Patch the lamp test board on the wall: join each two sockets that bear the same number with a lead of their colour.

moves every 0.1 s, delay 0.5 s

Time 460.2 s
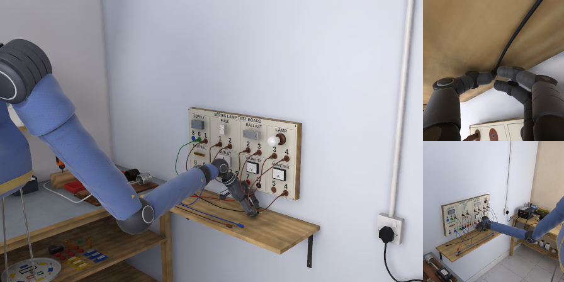C514 R543690691558580515505478597004t500487659i515515660m485511660e434643575

Rt500513492i500489495m500492494
Rt500514491i500487494m500492494
R499501499500500499500m500494496
hold
R499498498
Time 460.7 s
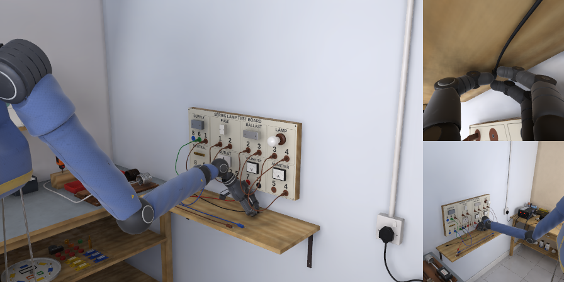C514 R543690691558580515505478597000t500489659i515515660m485505660e434643575

R498493497
R494485494
R488476489t500509494i500488494m500497498
R487478488t500507495i500489495m500498499
R494487493t500509495i500488495m500497499
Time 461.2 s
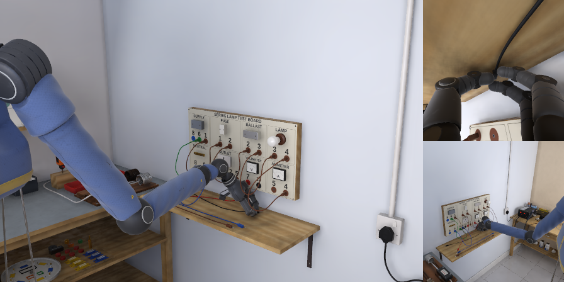C514 R542690691558580516505478597000t500490659i515516660m485501657e434643574

Rt500510494i500487494m500496498
Rt500511493i500486493m500495497
Rt500513491i500485492m500493496
hold
hold
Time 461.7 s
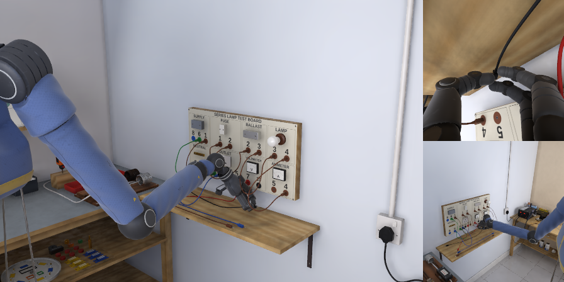C514 R539682687558580516504478597000t500491658i515516662m485502658e436645568

R489500499500498500500t500515490i500483491m500492496
R479504498500496500500t500517488i500481489m500491494
R472503495501496500500i500480489m500490494e483512489
R470500490502499500500t500518487e484512485
R469498483505503499500t500516488i500481489m500491494e486512479
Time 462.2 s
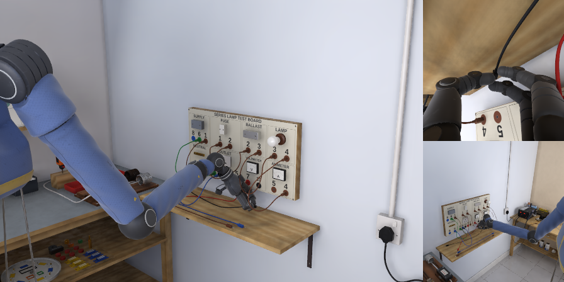C514 R539682687558580515505478597000t500491659i515516662m485501658e436644568

R471497479507507499500t500517488i500480489
R478495480508509499500
R485494485507510499500
R493496492504507499500
R498498497
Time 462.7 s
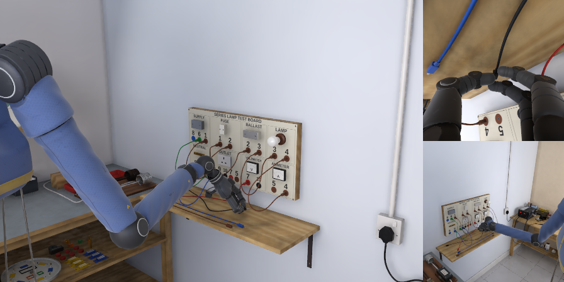C514 R528684685557580519500476597000t500491659i515517662m485500658e431649561

hold
Rt500513491i500483490m500494496
Rt500509494i500486492m500496498
Rt500508495i500487493m500497499
R498498500
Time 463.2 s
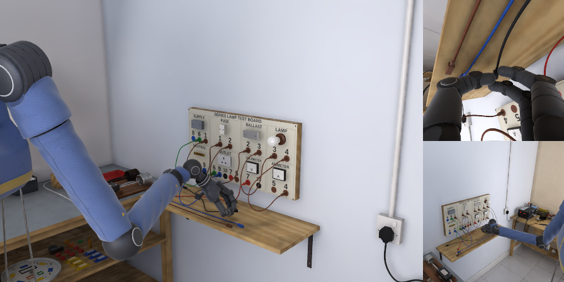C514 R518683676562576521513464592000t500492658i515517663m485500658e428653551

hold
hold
hold
hold
hold
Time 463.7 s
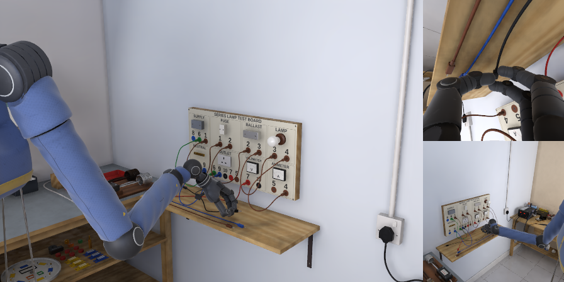C514 R518683676562576520514464592000t500492659i515517663m485501658e429652550

hold
hold
R499493494504506499500
R499488487509512498500
R500486482511513497500t500509494i500486492m500496497
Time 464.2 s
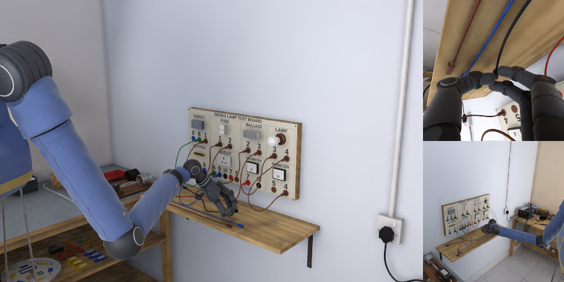C514 R518683676561576520514465592000t500492659i515517663m485501658e429652551

R501488478511512496500t500511493i500485492m500494497
R503488475511512495500t500513491i500483490m500493495
R504490471512511494500t500514490i500482489m500492495
R506491467513510493500t500516489i500480488m500491494
R509492463512509493500t500517487i500479487m500489493
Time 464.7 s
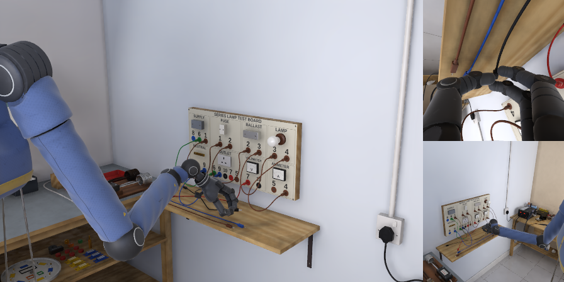C514 R518680672565573520523456587000t500492659i515517663m485501658e429652549

R515493460511508493500
R522495459509508493500
R526496460507507494500t500517488m500490494
R529497462505506496500t500515489i500480488m500491495
R530496464503504497500t500512492i500483490m500494497
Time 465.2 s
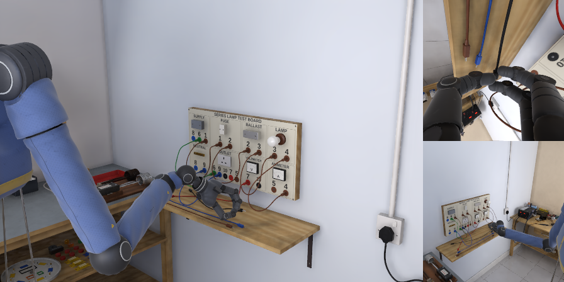C514 R522675656575562521534435568000t500492658i515517663m485501658e421657538

R532495465501502498500t500509494i500486492m500496498
R535495468498501501500t500508496i500487493m500497499e516493480
R538494472496500503500t500508495
R540494474495500504500t500509494i500486492m500496498
R541494475494500504500t500511492i500485491m500494496
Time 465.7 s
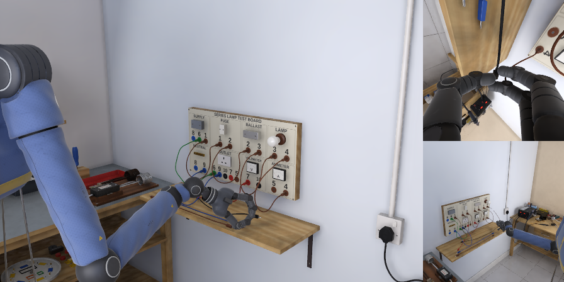C514 R537673635583552519536424553000t500492658i515517663m485500658e417659521

R540493476492499505500t500513491i500483490m500493495
R539494478491498507500t500514490i500482489m500492495
R534494481491498507500t500516489i500480488m500491494
R526495485492498506500t500517487i500479487m500490493
R513496492
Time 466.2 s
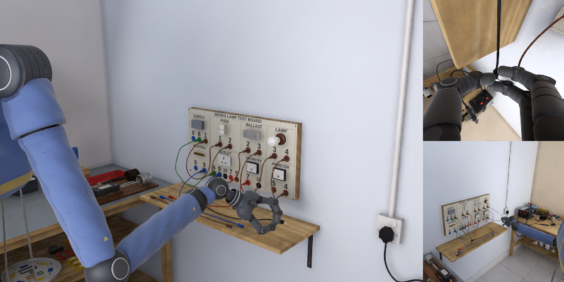C514 R556672620582556515539427557000t500492659i515517663m485501658e425655512

R503497498t500514490i500481489m500492495
Rt500511492i500483490m500494497
Rt500508495i500486492m500497499
Ri500487492
Rt500508495
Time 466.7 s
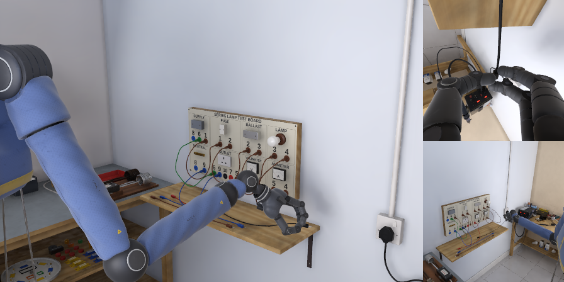C514 R577670609574567507545443569000t500493658i515517664m485500657e437650515

hold
hold
hold
hold
hold
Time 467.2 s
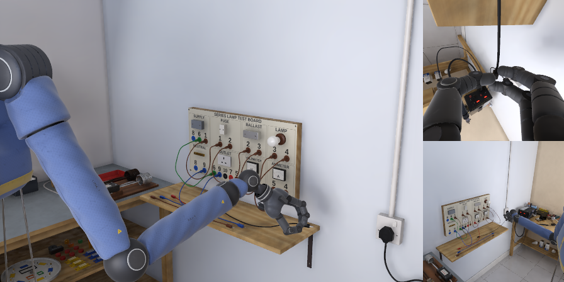C514 R577670609574567507545443569000t500492658i515517664m485501658e437650516

hold
hold
hold
hold
hold
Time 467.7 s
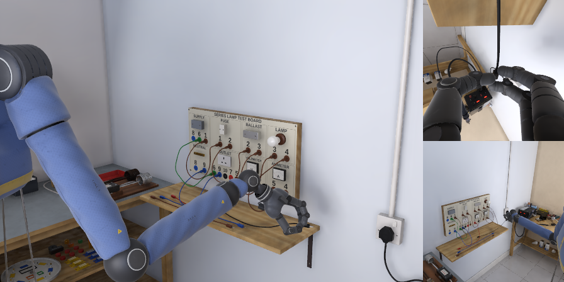C514 R577670609574567507545443569000t500492658i515517664m485501658e437650516

hold
hold
hold
hold
R493504506499503501500
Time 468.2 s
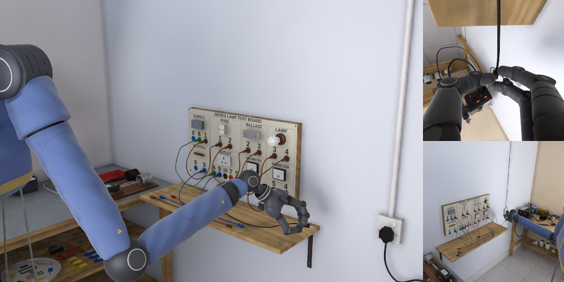C514 R577670609574567507545443569000t500492658i515517664m485501658e437650516

R486509514498507501500
R480508521498509501500
R475501523497508502500t500510494i500485492m500495498
R476484515496503503500t500512492i500484490m500494496
R479467506496496504500t500513491i500482490m500493496
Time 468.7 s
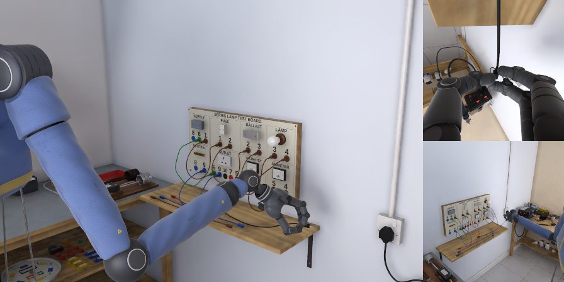C514 R577671609574567507545443569000t500492659i515517664m485501658e437650516

R480460500496492504500t500515490i500481489m500491495
R480459497497491504500t500516488i500479488m500490494
R482461496497490503500t500517487i500479487m500490493
R485468495497491502500
R492480497498495501500t500517488
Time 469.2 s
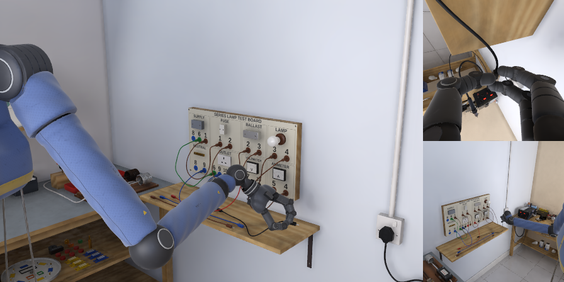C514 R566670618572569496553448567000t500492659i515517664m485501658e454639514

R497492499
Rt500516489m500491495
Rt500512492i500482490m500494497
R498498499t500509494i500485491m500496498
R497495498t500508495i500487492m500497498
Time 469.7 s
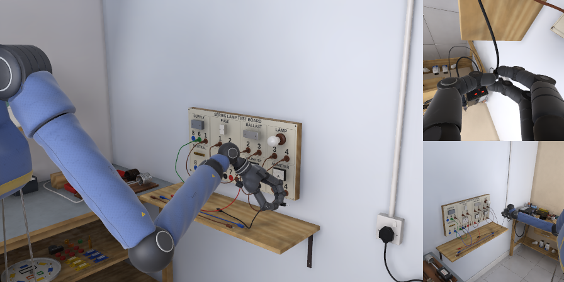C514 R557652617569573504544455578000t500493658i515517664m485500657e455637507

R493485497499498501500
R487474496497497502500m500497498
R481464495495495502500
R477460495493492503500t500509494i500486492m500496498
R472468498493489504500t500511493i500484491m500494497
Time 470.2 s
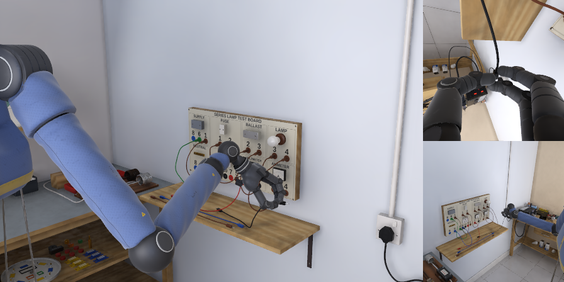C514 R557651617568573503544456578000t500492658i515517664m485500658e455637506

R469477503493486503500t500512492i500483490m500493496e486513508
R470484506494484502500t500514490i500481489m500492495e478519512
R472488507495484502500t500515489i500480488m500491494
R473492509496484501500t500517488i500478487m500490494
R475493511497484500500
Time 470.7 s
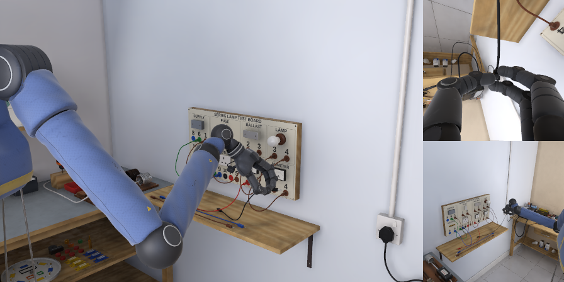C514 R548636614565576504536464586000t500492658i515517664m485501658e461632502

R476495513496483500500m500490494
R477496515496483500500
R479498517496484500500
R482501520496484499500
R484505522496484499500
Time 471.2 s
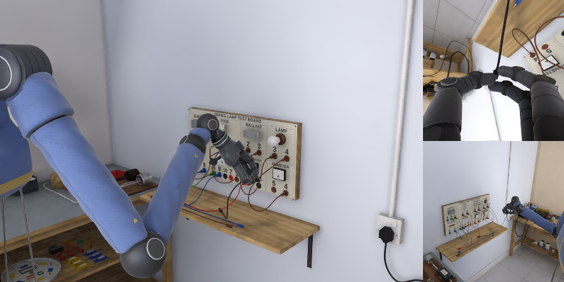C514 R534630618560579515512473596000t500493658i515517664m485500657e450641507

R485508524496484499500
R486511526497484499500
R488515528497484499500
R489518530496483498500
R492520530496484497500
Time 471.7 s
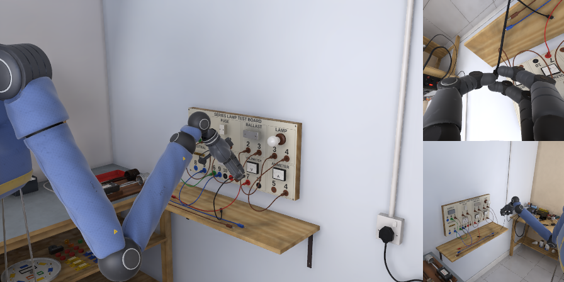C514 R521629629552580528477481596000t500493658i515517664m485500657e431653523

R495525532497485497500
R498530532496485497500
R500534530496487497500
R504536528497489497500
R508537526498492497500
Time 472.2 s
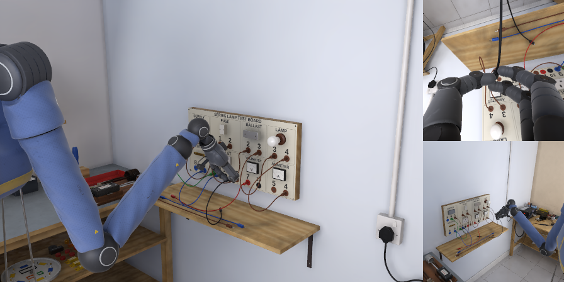C514 R515638645543582538448488584000t500493658i515517664m485500657e411660546

R513535526499494498500
R521531525e504492526
R528525526500499498500e515490524
R533517525499501497500e527489516
R535509523498502495500
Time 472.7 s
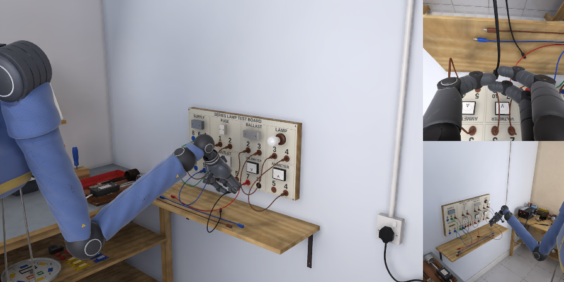C514 R515657663537583543427497569000t500493658i515517664m485500657e395659565

R530502519495502491500
R523499514493502488500
R513498505496502491500
hold
R499497499t500515489i500479487m500491494
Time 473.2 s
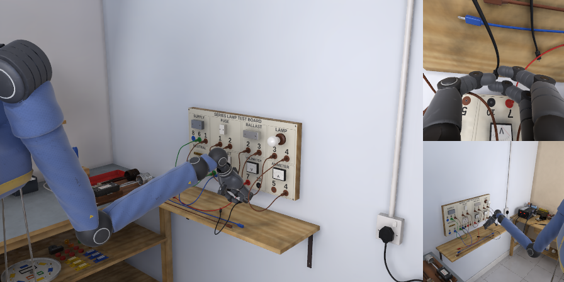C514 R529672679538582543425501566000t500493658i515517664m485500657e400655576

Rt500512491i500482489m500494496
Rt500509494i500485491m500496498
Rt500507495i500486492m500497499
hold
Rt500508495
